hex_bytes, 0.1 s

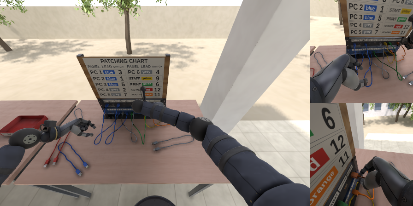R 21 508 528, 0 76 65, 100 0 0, 0, tips 12 39 123, 16 55 125, 6 45 63, -10 41 57, -22 42 51. L -335 476 312, 63 77 9, 14 1 -99, 17, tips 15 -24 124, 15 -70 125, 7 -43 74, -10 -40 66, -21 -39 60. Base. Head 0 42. Camera 1472, 0 67 75, 100 0 0

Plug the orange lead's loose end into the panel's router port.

80D7FE80D800800800FF3800800800800800800800800800800800800800800800800800800800800800D20800800800800800800800800800800800800800800800800800800800800
